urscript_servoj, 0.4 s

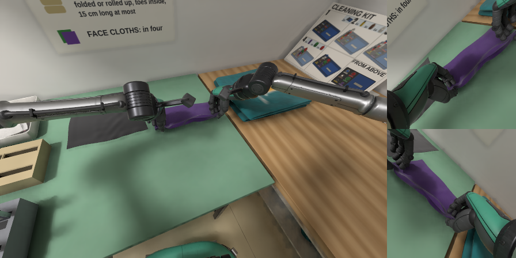R joints 86 61 -83 108 65 -50 31, 565 -183 821, -1 5 -100, 92 38 1, 12, tips 15 34 124, 21 60 125, 4 60 125, -12 60 121, -28 62 109. L joints 98 33 -98 110 46 -73 86, 531 17 821, 0 -5 -100, -100 2 -1, 11, tips 15 -34 124, 21 -60 125, 4 -60 125, -13 -59 122, -27 -62 109. Torso joints 179. Base. Head -10 38. Camera 174 -15 1218, 63 -14 -76, -17 -98 4
servoj([1.4968, 1.0718, -1.4538, 1.8821, 1.1265, -0.8760, 0.5474]) # right
rq_move(224) # right
set_thumb([0.015, 0.034, 0.124]) # right
set_index([0.021, 0.060, 0.125]) # right
set_middle([0.004, 0.060, 0.125]) # right
set_ring([-0.012, 0.060, 0.121]) # right
set_little([-0.028, 0.062, 0.109]) # right
servoj([1.7058, 0.5732, -1.7116, 1.9202, 0.7957, -1.2732, 1.5048]) # left
rq_move(226) # left
set_thumb([0.015, -0.034, 0.124]) # left
set_index([0.021, -0.060, 0.125]) # left
set_middle([0.004, -0.060, 0.125]) # left
set_ring([-0.013, -0.059, 0.122]) # left
set_little([-0.027, -0.062, 0.109]) # left
set_torso([0.179])
set_base([0.000, 0.000, 0.0000])
set_head([-0.1741, 0.6646])

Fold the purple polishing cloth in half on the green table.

servoj([1.5081, 1.0927, -1.4415, 1.9139, 1.1386, -0.8977, 0.5513]) # right
rq_move(185) # right
set_thumb([0.015, 0.025, 0.124]) # right
set_index([0.021, 0.069, 0.125]) # right
set_middle([0.004, 0.069, 0.125]) # right
set_ring([-0.012, 0.069, 0.121]) # right
set_little([-0.027, 0.072, 0.109]) # right
servoj([1.7179, 0.5801, -1.6969, 1.9493, 0.8111, -1.2996, 1.5087]) # left
rq_move(186) # left
set_thumb([0.015, -0.025, 0.125]) # left
set_index([0.021, -0.069, 0.125]) # left
set_middle([0.004, -0.069, 0.125]) # left
set_ring([-0.013, -0.070, 0.122]) # left
set_little([-0.027, -0.071, 0.109]) # left
set_base([0.000, 0.000, 0.0001])
set_head([-0.1759, 0.6648])
